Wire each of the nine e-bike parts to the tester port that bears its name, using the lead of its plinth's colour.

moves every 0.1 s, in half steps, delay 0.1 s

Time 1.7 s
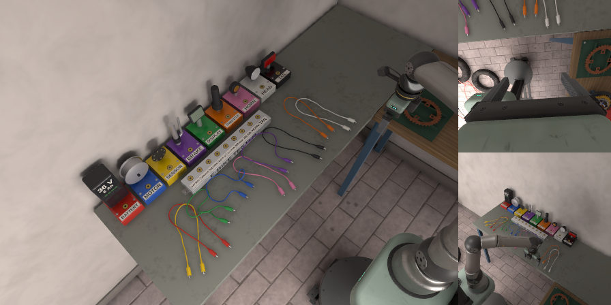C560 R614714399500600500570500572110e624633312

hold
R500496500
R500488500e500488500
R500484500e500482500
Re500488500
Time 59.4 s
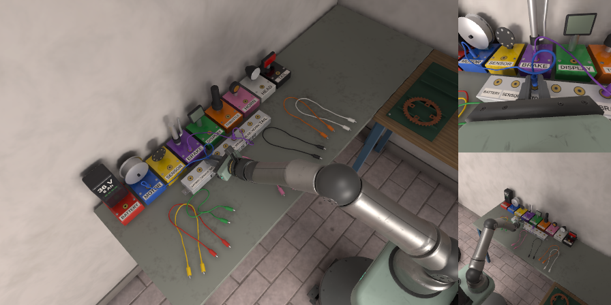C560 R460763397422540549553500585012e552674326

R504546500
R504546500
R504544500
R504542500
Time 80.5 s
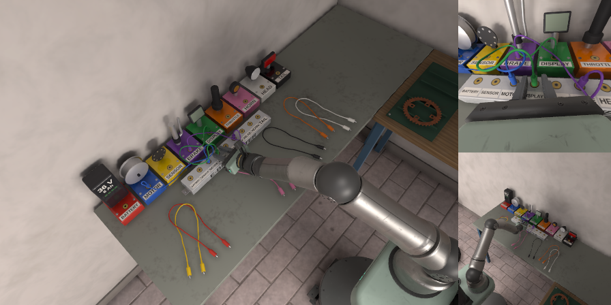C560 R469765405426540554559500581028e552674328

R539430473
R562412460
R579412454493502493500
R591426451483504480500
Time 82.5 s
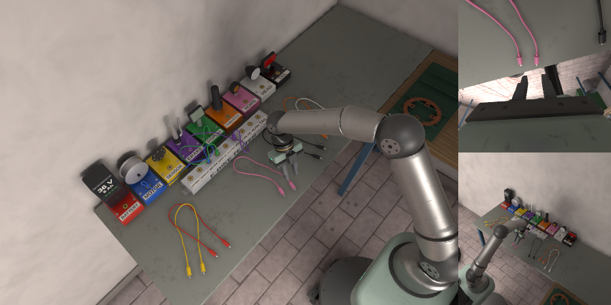C560 R538759372524588459586500550028e585659350

R508538497485508492500
R502520498
R500506500498500500500
hold
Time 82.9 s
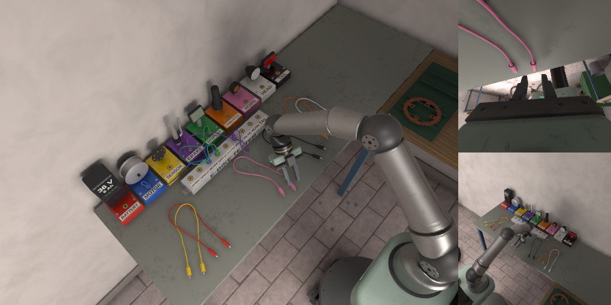C560 R540768371527579445590500544028e582669357

hold
hold
R500512500
R500526500502498500500
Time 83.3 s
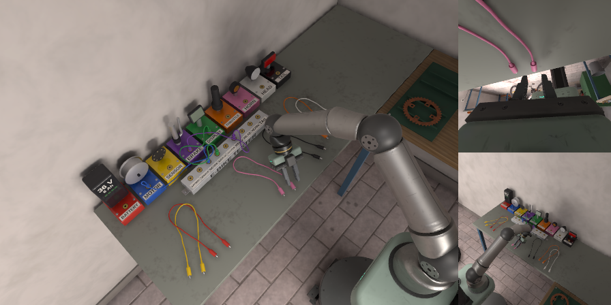C560 R540768371527579444590500544028e581669358

R500532500
R500528498500498500500
R500520500500498500500
R500512500
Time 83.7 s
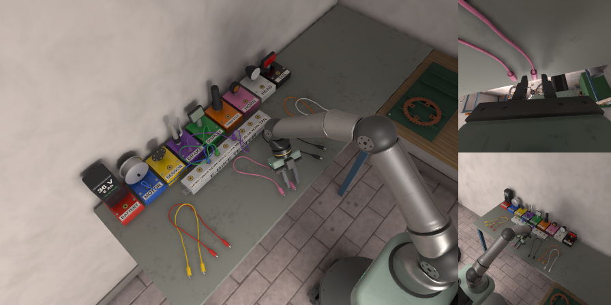C560 R540774371528579445589500545028e580672359

hold
hold
hold
R500500500500500500472
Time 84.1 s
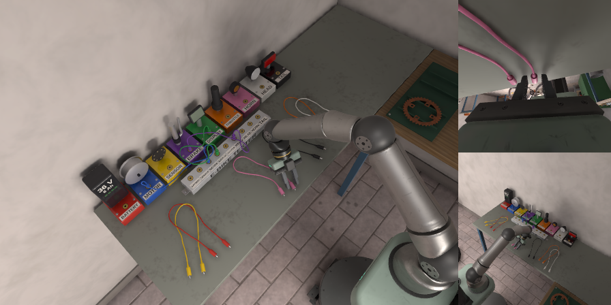C560 R540775371528579445589500546028e579673359

hold
hold
hold
R496488502504498502500
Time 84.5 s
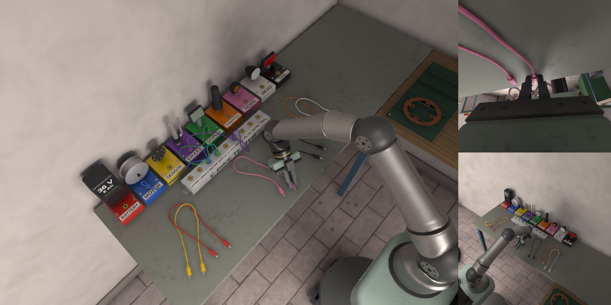C560 R540775371528579445589500546012e579673359

R493464507513496507500
R484446518526492513500
R474442531535486520500
R461444547539482525500
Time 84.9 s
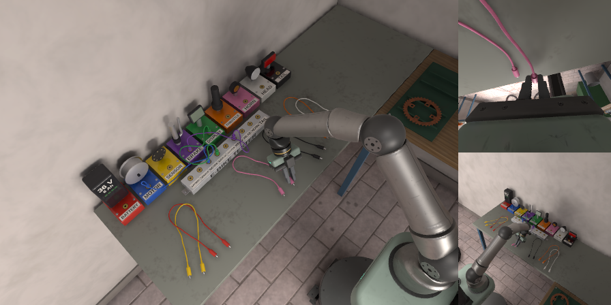C560 R538767374524588458587500550012e581666354

R451448558542480527500
R442456569542482529500
R437462578540482529500
R434468587538484532500
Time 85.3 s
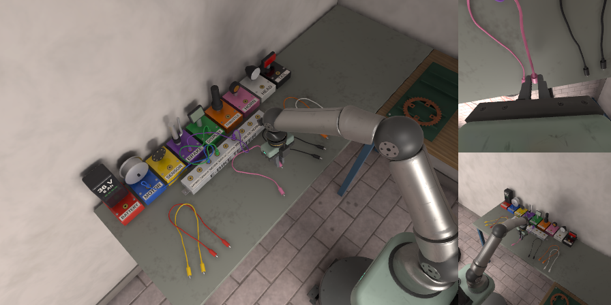C560 R526756388508599490579500562012e585656346

R430476591538484534500
R433484597538488534500
R437492600539494536500
R441500600539500538500
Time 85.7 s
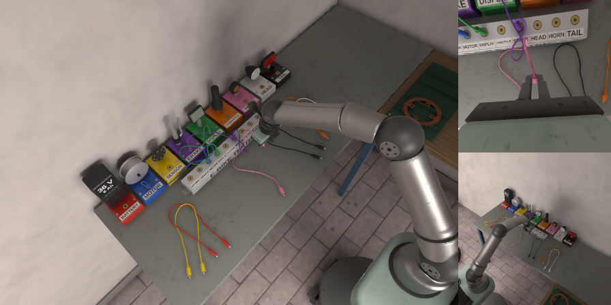C560 R511751408483597518572499570012e585655345

R451508597539504538500
R463518591539506538500
R478528583539508536500
R492532569536508532500
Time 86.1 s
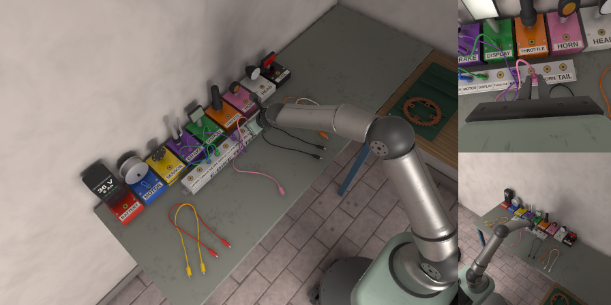C560 R501753429459579545574500568012e582660349

R508536553529506527500
R516530536520506518500
R512518519
R507508505
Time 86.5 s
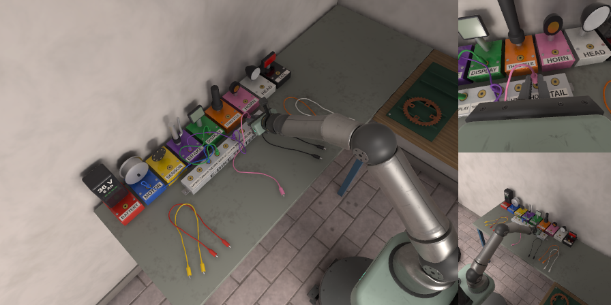C560 R502759439449562560576500564012e574665348

R504502503
hold
hold
hold
R500510500
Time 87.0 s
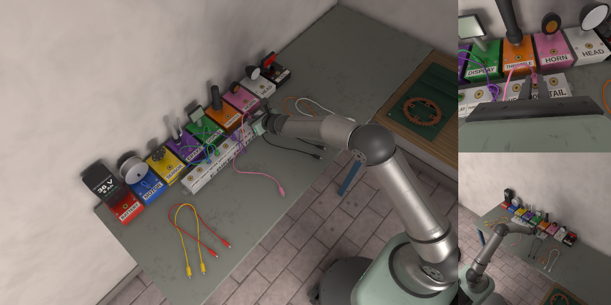C560 R503760440450562561577500564012e574666348

R500520500
R500522500
R500522498
R500526498
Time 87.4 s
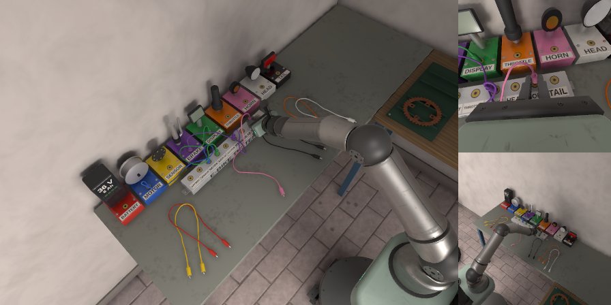C560 R503763440450562561577500564012e572667349

R502538498500500500500
R502550498
R502552500
R504546498
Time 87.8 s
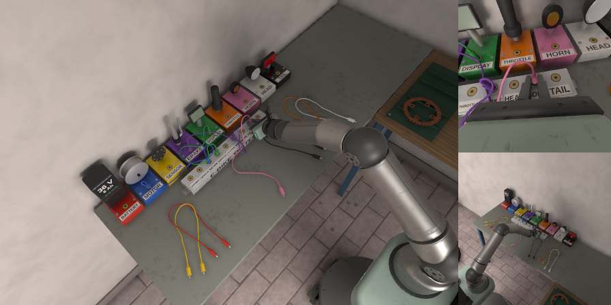C560 R503766439448559562577500564012e570669349

R502542500
R502530500
R502516500
R500506502
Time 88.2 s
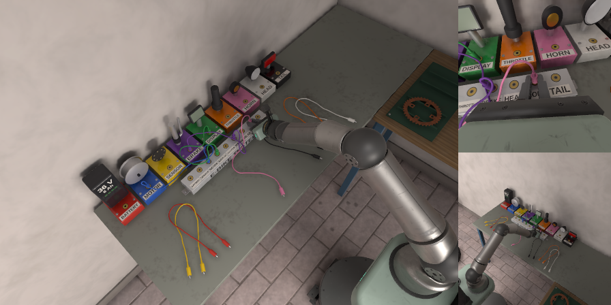C560 R503766439448558563577500564012e570670348

R500498502
hold
hold
R500498502500500500516
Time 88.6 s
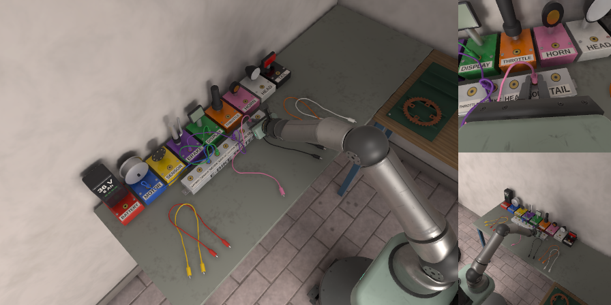C560 R503766439449561561577500564012e571669349

hold
hold
hold
R503486494
